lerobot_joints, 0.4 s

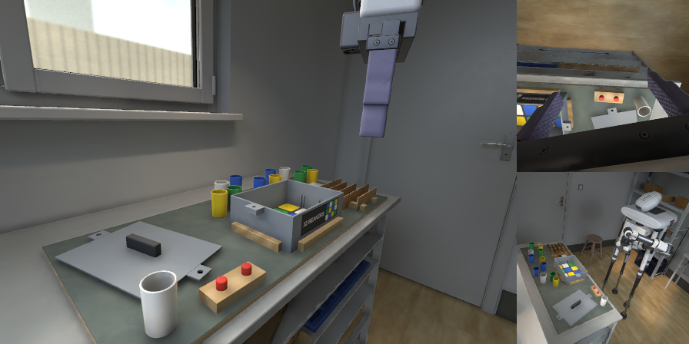R joints -86 108 59 129 56 100 129, 535 78 310, 0 0 -100, 0 100 0, 110. Torso joints 659. Base. Camera 530 400 315, 41 -89 -22, -91 -42 4
{"j1.pos": -86.1, "j2.pos": 108.2, "j3.pos": 59.2, "j4.pos": 129.1, "j5.pos": 56.0, "j6.pos": 100.4, "j7.pos": 128.8, "grip.pos": 100, "t1.pos": 658.6, "forward.pos": 0.0, "left.pos": 0.0, "turn_left.pos": 0.0}

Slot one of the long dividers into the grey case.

{"j1.pos": -86.1, "j2.pos": 108.2, "j3.pos": 59.2, "j4.pos": 129.1, "j5.pos": 56.0, "j6.pos": 100.4, "j7.pos": 128.8, "grip.pos": 100, "t1.pos": 658.6, "forward.pos": 35.4, "left.pos": -71.9, "turn_left.pos": 0.0}
